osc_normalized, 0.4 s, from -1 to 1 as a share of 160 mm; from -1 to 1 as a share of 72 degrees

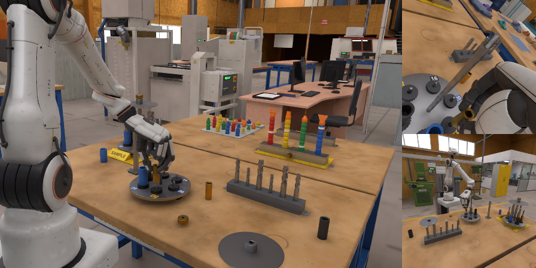R 517 -41 123, 1 -3 -100, 34 -94 3, 13, tips 21 48 176, 34 83 178, 8 81 178, -14 61 79, -31 59 72. Base. Camera -402 -498 539, 91 30 -28, 32 -95 3

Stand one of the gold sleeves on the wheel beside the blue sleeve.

[0.009, 0.002, -0.013, 0.000, 0.000, 0.000, 0.99, 0.000, 0.000, 0.000, 0.000, 0.000, 0.000, 0.000, 0.000, 0.000, 0.000, 0.000, 0.000, 0.000, 0.000, 0.000, 0.000, 0.000, 0.000]
